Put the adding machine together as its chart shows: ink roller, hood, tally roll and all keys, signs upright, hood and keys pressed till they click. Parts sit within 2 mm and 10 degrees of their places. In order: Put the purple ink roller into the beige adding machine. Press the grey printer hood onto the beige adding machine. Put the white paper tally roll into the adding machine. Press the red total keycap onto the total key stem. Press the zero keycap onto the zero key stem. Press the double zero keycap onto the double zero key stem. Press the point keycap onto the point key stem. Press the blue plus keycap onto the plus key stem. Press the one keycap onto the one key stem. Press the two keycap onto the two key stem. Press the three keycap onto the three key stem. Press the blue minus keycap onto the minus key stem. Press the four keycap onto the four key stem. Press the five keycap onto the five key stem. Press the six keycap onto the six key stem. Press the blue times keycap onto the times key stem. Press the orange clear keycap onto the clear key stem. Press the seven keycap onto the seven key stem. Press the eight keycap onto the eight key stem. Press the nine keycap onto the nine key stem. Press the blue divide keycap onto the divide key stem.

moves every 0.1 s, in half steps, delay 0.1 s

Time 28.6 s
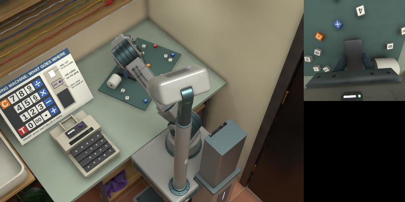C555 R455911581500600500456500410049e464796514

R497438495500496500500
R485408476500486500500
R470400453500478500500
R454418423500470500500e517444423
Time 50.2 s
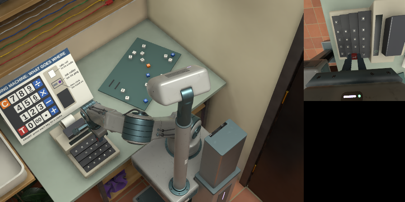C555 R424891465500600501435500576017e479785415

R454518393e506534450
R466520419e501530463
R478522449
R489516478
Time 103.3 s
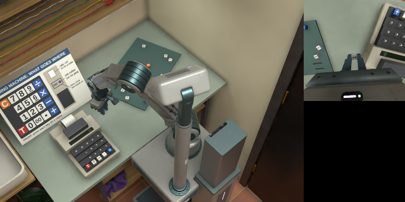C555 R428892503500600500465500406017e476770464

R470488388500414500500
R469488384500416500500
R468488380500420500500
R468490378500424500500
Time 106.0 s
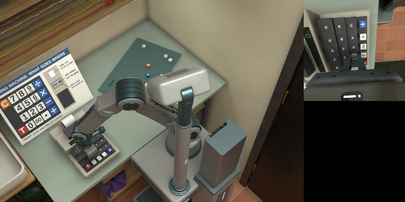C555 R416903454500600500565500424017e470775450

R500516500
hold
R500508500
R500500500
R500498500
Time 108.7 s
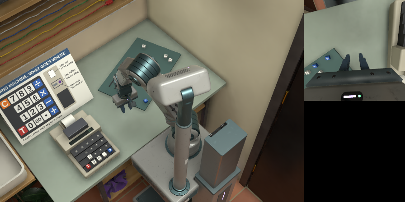C555 R459898519500600499409499459028e479769473

R565512599500590500500e455530552
R569514603500590500500
R572514606500588500500
R575514610502584500500
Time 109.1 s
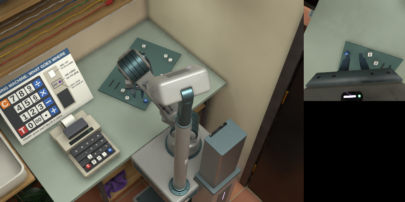C555 R473901540500600499403500525028e470776486

R575514610502576500500
R572516606500566500500e477558590
R561520590500548500500
R543524563502528500500
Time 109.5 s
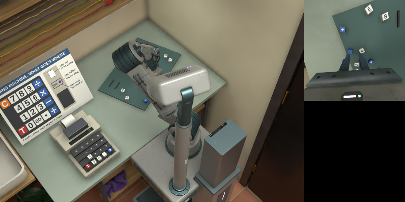C555 R489904563500600499430500571028e465788505

R523520534502512500500
R509510513
hold
hold
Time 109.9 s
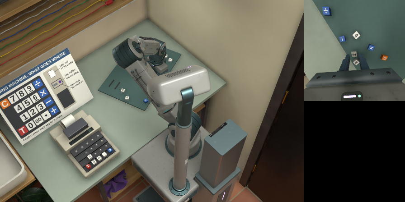C555 R493908570500600500437500577028e465791510

hold
hold
R500510500
R502522500
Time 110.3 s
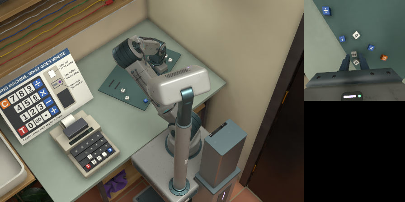C555 R493908570500600500436500577028e465791510

R504526499
R504520499
R502512500
hold
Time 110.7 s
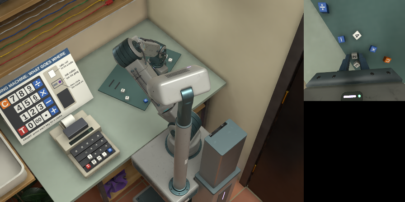C555 R494913570500600500436500577028e465793513

hold
R500500500500500500481
hold
hold
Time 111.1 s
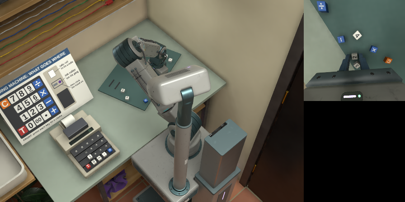C555 R493913570500600500436500577020e465793513

hold
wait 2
R491478487500496500500
R480458469500488500500
R461458436500470500500e502452428
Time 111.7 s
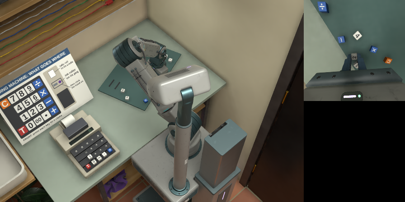C555 R492910568500600500435500576017e466790508

R443472407500448500500e505446413
R432484393500430500500
R431490389500420500500
R434492395498414498500
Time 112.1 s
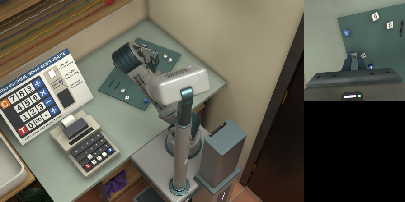C555 R480904548500600501410499543017e469778490

R437488400498412498500
R441484406500412500500
R443482407500412500500
R446480411498412500500e539474448
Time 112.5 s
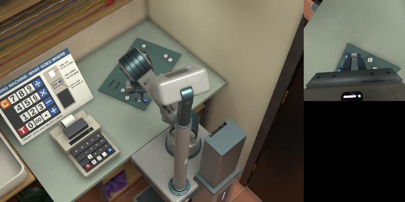C555 R467902527500600501402500478017e478770476

R446480415498412500500e538478454
R446478415498412500500
R446476415500412500500
R446476413500412500500
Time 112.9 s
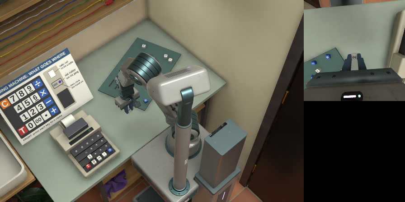C555 R456897508500600500437500423017e486765468

R444478411500412500500
R441480408498412500500
R438482404498412500500
R431486399500414500500
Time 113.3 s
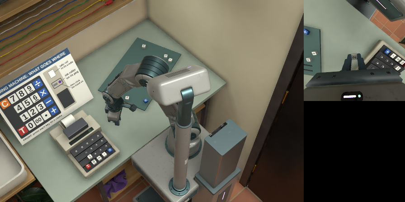C555 R445893492500600500489500401017e490764464

R426492396500418500500e477510466
R423502399498426500500e464516462
R428510406498438500500
R445518429498460502500
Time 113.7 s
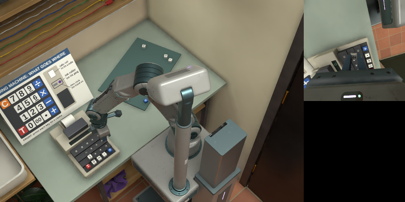C555 R428892467501600500553500415017e483767455

R466522454498480502500
R484514481
R495504495500500500500
R500500502
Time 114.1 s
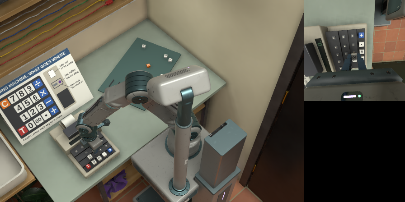C555 R421895459500600500565500424017e479770453

hold
hold
hold
hold
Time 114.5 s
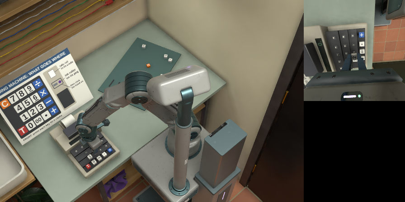C555 R421895459500600500565500424017e479770453

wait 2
R500512500
R500524500
R500528500
R500524500
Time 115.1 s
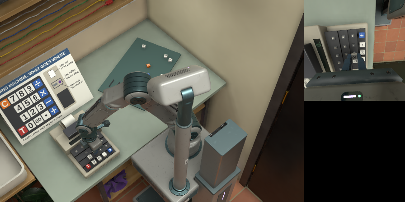C555 R421898459500600500564500424017e476771452

R500520500
R500516500
R500514500
R500514500
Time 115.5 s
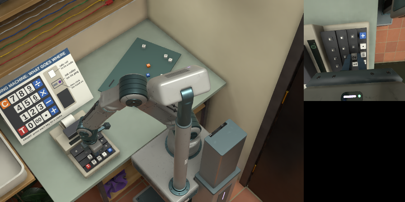C555 R421902459500600500564500424017e474773452

R500514500
R500516500
R500516500
R500514500
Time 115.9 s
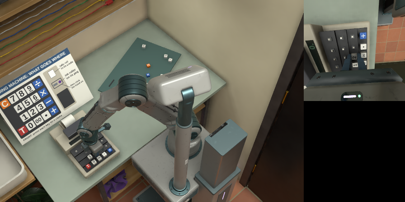C555 R421903459500600500564500424017e473773452

R500506500
R502498500
hold
hold
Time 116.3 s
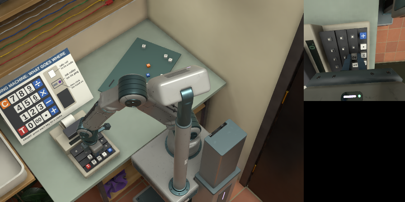C555 R421903459500600500564500424017e473773452

R502496500500500500510
R502496500500500500505
hold
R500500500
R498496502
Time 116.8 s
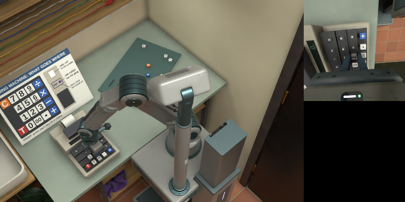C555 R422902459500600500564500424022e473773452

R504474507500502500500
R511452516500506500500
R532448547500520500500
R552460579500536500506
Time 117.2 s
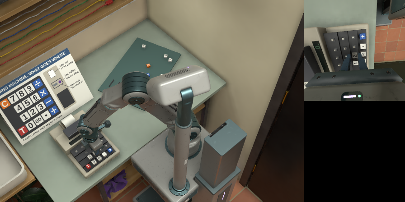C555 R423896461500600500562500421022e481768455

R566482599500548498500e543478530
R570502604500556498500e526488528
R570512604500562500500e514492530
R570514608500568500500e506494531
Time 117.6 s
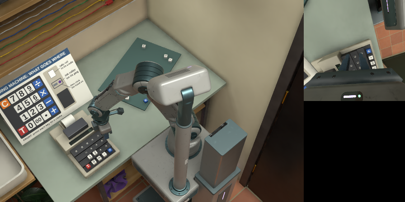C555 R437893482500600500529500404028e488765462

R572512608500572500500
R570514606500574498500
R572514606500576498500
R572514608502578500500
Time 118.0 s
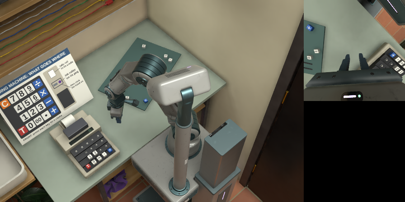C555 R452896505500600499475499403028e487765470

R572512606502580500500
R570512606502580498500e466520545
R570514606500578498500e461526552
R570514606500576500500e463530560
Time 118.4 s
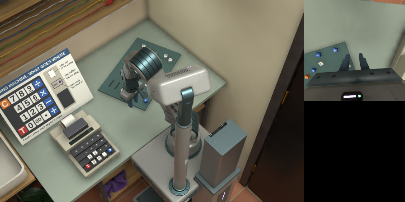C555 R467899528500600500425500434028e480769481

R572514608502572500500
R572512606502568500500
R570512606500564500500
R570514606500558500500
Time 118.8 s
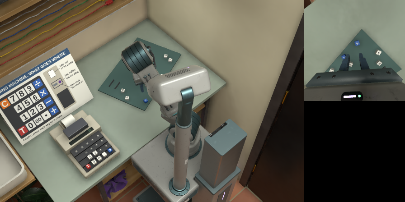C555 R482901551500600500402500481028e475777497

R569516603502550500500e484550583
R563518593502542500500
R547520570500526500500
R529522545500512500500
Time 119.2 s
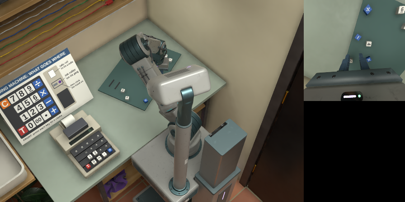C555 R496905572500600500401500516028e473788514

R514514520502504500500
hold
R500500500
hold
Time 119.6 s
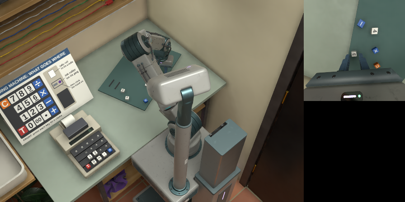C555 R499908576500600500402500519028e473790517

hold
R500510500
R502522500
R502526500
